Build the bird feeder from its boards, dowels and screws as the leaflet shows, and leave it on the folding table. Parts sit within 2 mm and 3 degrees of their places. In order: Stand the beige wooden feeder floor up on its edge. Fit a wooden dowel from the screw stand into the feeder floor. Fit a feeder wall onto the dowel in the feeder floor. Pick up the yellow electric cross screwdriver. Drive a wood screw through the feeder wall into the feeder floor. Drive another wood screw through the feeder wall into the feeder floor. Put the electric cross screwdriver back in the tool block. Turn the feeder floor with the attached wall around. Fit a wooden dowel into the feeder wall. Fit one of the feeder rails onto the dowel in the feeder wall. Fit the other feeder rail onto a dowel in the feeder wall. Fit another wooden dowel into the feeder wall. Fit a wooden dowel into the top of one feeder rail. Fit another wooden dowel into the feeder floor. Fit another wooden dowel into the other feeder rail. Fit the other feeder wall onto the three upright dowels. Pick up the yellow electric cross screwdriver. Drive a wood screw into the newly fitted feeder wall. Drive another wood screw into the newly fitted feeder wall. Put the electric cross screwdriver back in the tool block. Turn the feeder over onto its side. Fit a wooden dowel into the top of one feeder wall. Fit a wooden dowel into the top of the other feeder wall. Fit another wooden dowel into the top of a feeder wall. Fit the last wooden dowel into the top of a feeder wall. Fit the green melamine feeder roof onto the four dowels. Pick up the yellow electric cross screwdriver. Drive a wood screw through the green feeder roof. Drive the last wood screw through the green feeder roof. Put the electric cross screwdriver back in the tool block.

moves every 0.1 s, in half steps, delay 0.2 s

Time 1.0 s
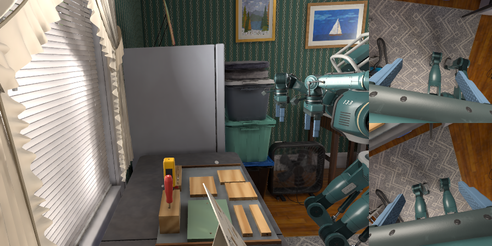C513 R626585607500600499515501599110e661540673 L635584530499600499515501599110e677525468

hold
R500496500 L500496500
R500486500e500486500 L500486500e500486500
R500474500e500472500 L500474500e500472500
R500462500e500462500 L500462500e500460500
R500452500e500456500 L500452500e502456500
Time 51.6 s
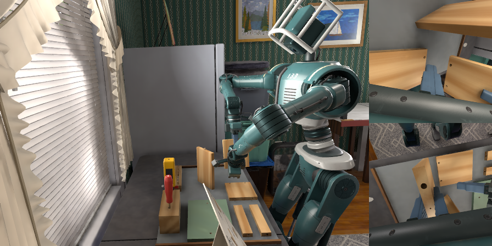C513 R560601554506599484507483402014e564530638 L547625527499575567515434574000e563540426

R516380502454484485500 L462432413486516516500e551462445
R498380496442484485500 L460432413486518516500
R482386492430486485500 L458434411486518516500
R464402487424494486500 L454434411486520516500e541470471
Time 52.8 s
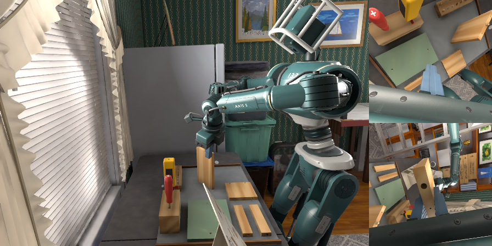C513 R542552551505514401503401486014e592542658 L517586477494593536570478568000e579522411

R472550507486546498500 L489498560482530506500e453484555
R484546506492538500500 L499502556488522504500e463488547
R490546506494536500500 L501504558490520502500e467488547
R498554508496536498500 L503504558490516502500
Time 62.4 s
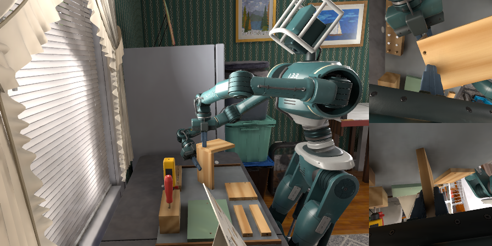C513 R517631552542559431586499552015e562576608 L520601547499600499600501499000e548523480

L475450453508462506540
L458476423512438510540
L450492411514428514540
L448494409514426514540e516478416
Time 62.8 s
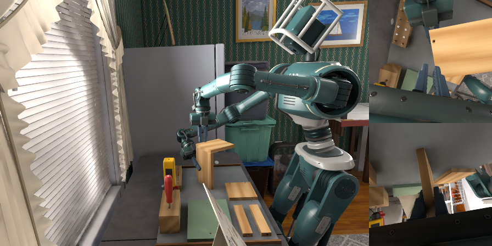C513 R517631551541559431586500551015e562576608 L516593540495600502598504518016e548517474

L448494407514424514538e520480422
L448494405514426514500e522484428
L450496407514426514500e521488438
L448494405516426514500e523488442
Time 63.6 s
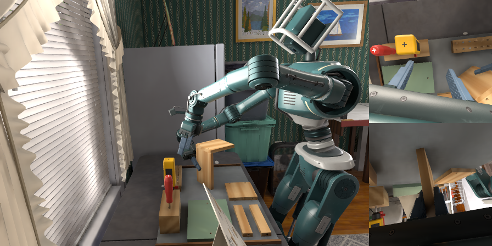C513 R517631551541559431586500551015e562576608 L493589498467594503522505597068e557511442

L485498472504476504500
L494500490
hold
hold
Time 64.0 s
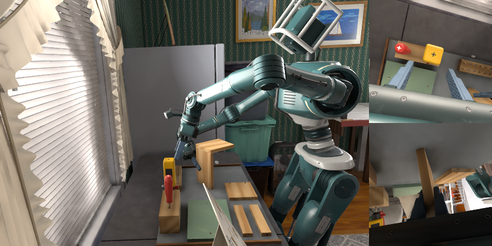C513 R517631551542559431586500551015e562576608 L489589490462593499501501600068e558511439

hold
hold
L498502502
hold
L500502502
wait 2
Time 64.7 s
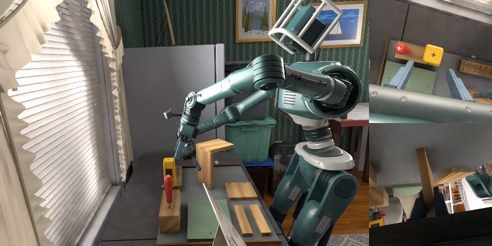C513 R517631551542559431586500551015e562576608 L489589491462593499501502600068e558511439

L496510500500502500500
L492524500500504502500
L484544500500506502500
L476560499
L472570501
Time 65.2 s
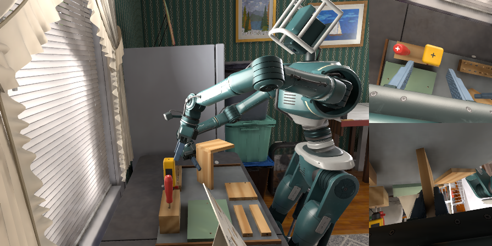C513 R517631551541559431586500551015e562576608 L489591491462592500503502600068e558512439

L470570501e479544528
L474562501e481536530
L478550500
L486534500
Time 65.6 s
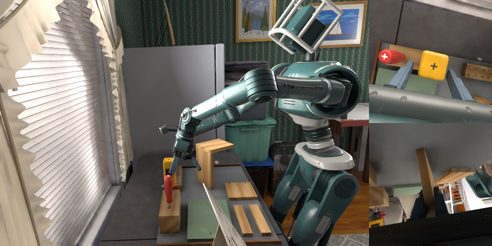C513 R517631551542559431586500551015e562576608 L483607491462592500505502600068e553523445

L492520500
hold
hold
hold
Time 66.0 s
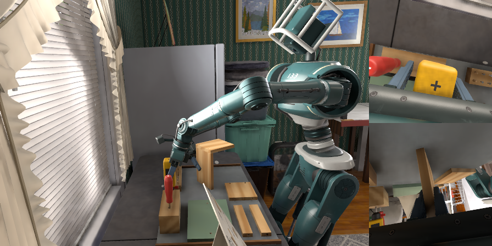C513 R517631551542559431586500551015e562576608 L480613491462592500505501600068e552526447

L500500500500500500460
L500500500500500500460
L498500500500500500460
L498500500500500500460
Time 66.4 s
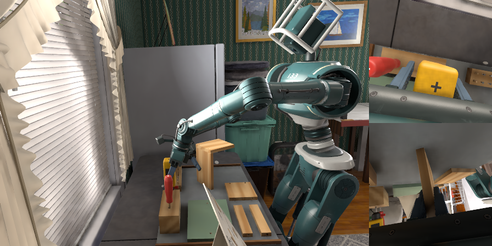C513 R517631551541559431586500551015e562576608 L480613491462592500505501600060e552526447

L500502500500500500460
L500502500500500500490
L500502500500500500490
L500502500500500500490
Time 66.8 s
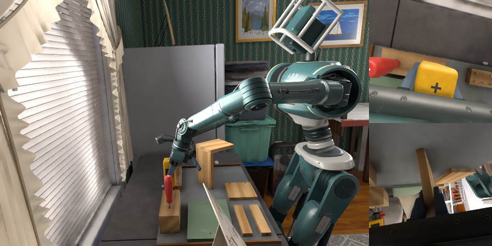C513 R517631551541559431586500551015e562576608 L480613491461592500505502600042e552526447

hold
hold
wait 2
L500492500
L500480500
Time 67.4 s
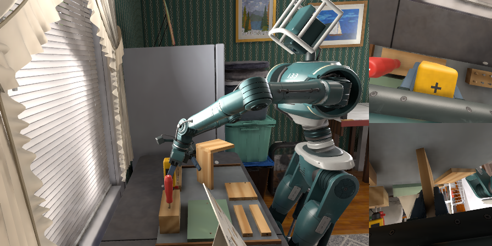C513 R517631551541559431586500551015e562576608 L480613491461592500505502600042e552526447

L500458500
L500440502
L500426502e508458492
L500420502e510456492
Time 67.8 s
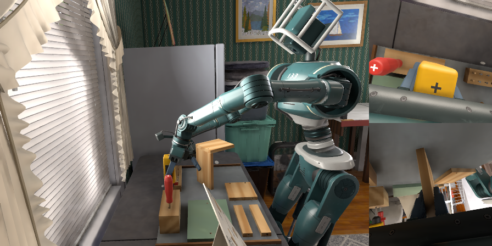C513 R517631551542559431586500551015e562576608 L480606491461592500505502600042e553523445

L500428506e508464496
L500446518500502500500e502476506
L497472558500508500500e487490536
L494494596500514500500e477504564
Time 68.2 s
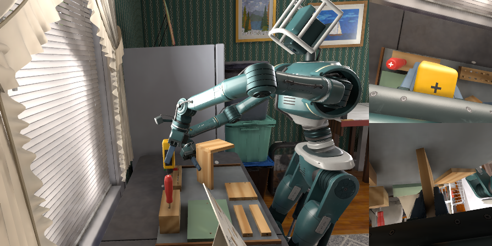C513 R517631551542559431586500551015e562576608 L480593492461592500505502600042e554516444

L496510616500516500500e472518577
L496512616500516500500e476518584
L496512616500516500500e480524588
L496514618500516500500e486528592
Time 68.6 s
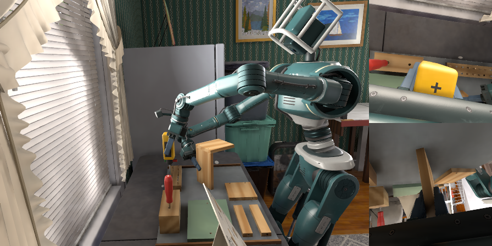C513 R517631551542559431586500551015e562576608 L479592512462592504514502599042e551517455

L495514618502516500500e490534596
L496512614502516502500e498534596
L498516608500514502500e506538598
L498522592500512500500e512540594
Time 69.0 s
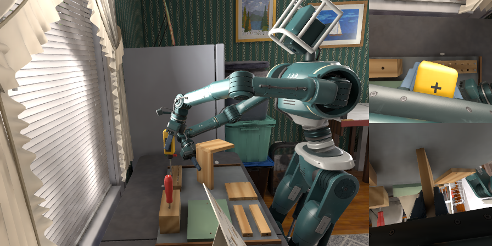C513 R517631551542559431586500551015e562576608 L478596539464593509527501596042e547525480

L497524556
L498522518
L496512498500500502500
L498504498
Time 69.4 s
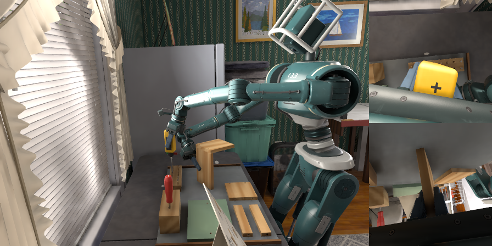C513 R517631551541559431586500551015e562575608 L478600552465593511532501595042e549531493

hold
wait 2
L500502500
L500506500
L502508500
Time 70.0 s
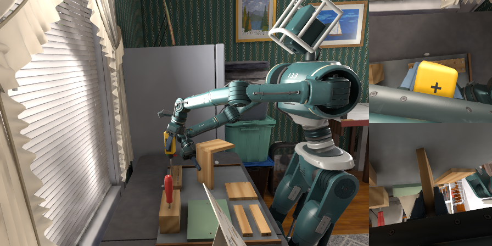C513 R517631551542559431586500551015e562575608 L478601552464593511532501595042e549532494

L502510498
L500510498
L500512500
L500508502500502502500
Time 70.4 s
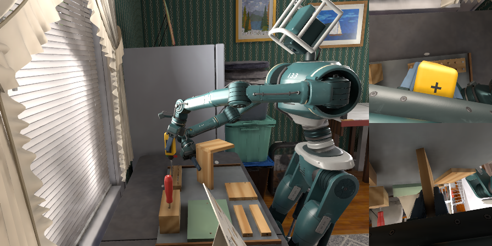C513 R517631551542559431586500551015e562575608 L478603552464593511532501595042e549533494

L500506502
L498506500
L498504500
hold
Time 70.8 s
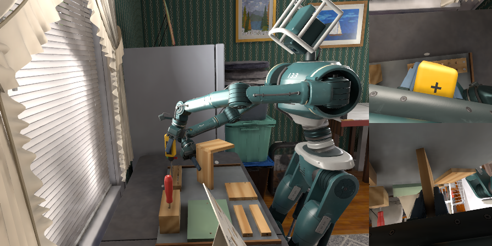C513 R517631552541559431586500551015e562575608 L478605552463592511533502594042e550534494

hold
L500502500
hold
hold
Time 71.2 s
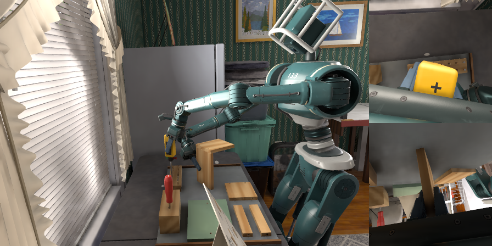C513 R517631551541559431586500551015e562575608 L478605552463592511533502594042e550535494

L500498500
L500492500
L500486500
L498480500
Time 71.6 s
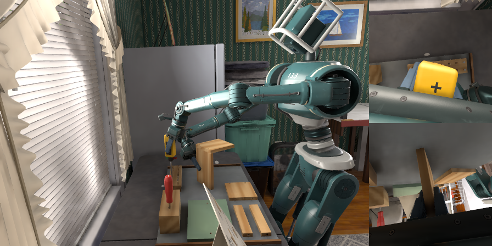C513 R517631551541559431586500551015e562575608 L478605552463592511533502594042e550534494

L498476500
L498472500
L500470500
L500466500
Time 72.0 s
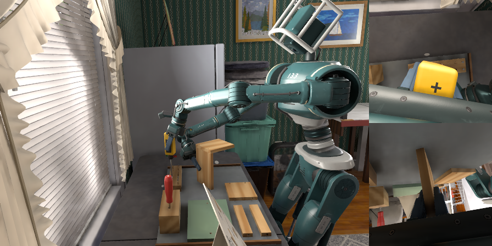C513 R517631551542559431586500551015e562575608 L478601552463592511533502594042e549532493

L500462500
L502454498
L512432492500498500500e499450476
L526412487e499430462
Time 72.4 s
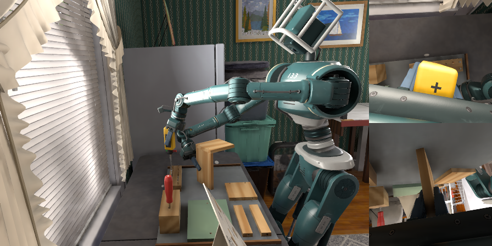C513 R517631551542559431586500551015e562575608 L478595552463592511533502594042e549529492

L542404483e505418448
L556408481500498498500e509422446
L568416479e515424444
L576426482500498498500e521430442
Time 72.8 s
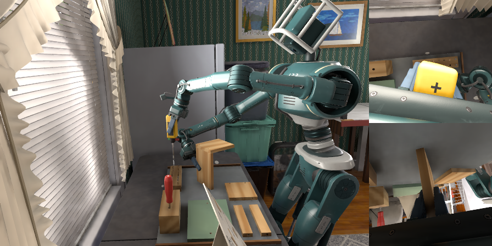C513 R517631551542559431586500551015e562576608 L484577549463592511532502595042e550512482

L582434482500498500500e523436448
L586440480500498500500e527440451
L592446478500498498500e531442453
L594454478500498498500
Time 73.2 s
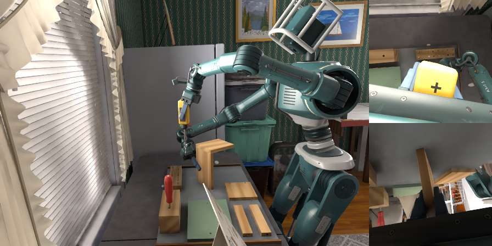C513 R517631551542559431586500551015e562576608 L500561545462592510530502595042e555498470

L588472480500496498500
L576494484500496500500
L544510489
L516514496
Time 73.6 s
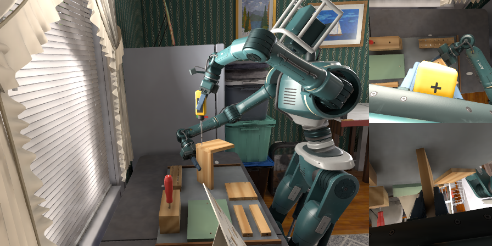C513 R517631552541559431586500551015e562576608 L519554540462592510528501596042e560490462

L502510500
hold
L500500500
hold
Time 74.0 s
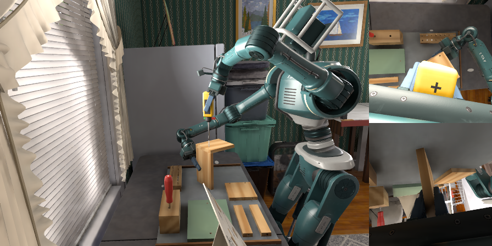C513 R517631551542559431586500551015e562576608 L523556539462592510528501596042e560490462

hold
hold
hold
L498498500
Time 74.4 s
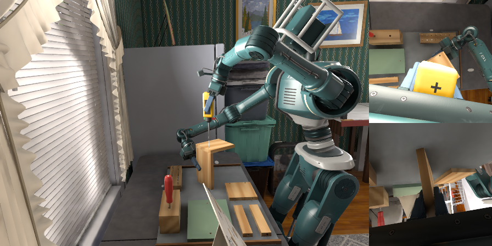C513 R517631551542559431586500551015e562576608 L523556539462592510528501596042e560490462

hold
hold
hold
L500500500
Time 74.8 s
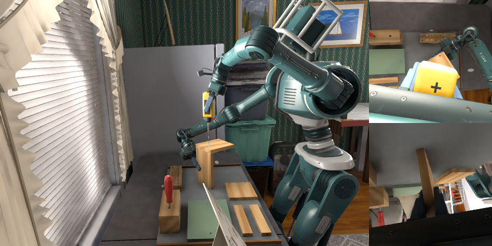C513 R517631551542559431586500551015e562576608 L522556539462592510528501596042e560490462

L498502500498498500500
L496506500
L498510502
L500518500
L500522500
